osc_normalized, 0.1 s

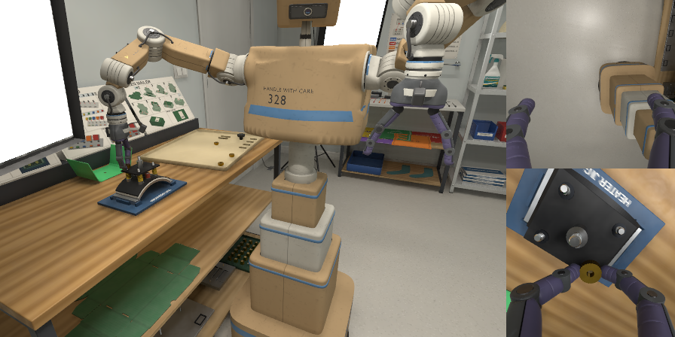R 384 -507 126, 0 0 -100, 85 53 0, 20, tips 0 -19 145, 0 18 146. L 389 332 285, 0 0 -100, 0 -100 0, 126, tips 0 75 146, 0 -74 147. Base. Camera 1026 299 485, -83 -41 -38, -44 90 -2

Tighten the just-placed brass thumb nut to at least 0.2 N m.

[0.000, 0.000, 0.000, 0.000, 0.001, -0.326, 0.92, 0.000, 0.000, 0.000, 0.000, 0.000, 0.000, 0.000, 0.000, 0.000, 0.000, 0.000, 0.000, -1.00, 0.000, 0.000, 0.000, 0.000, 0.000, 0.000, 0.000, 0.000, 0.000]
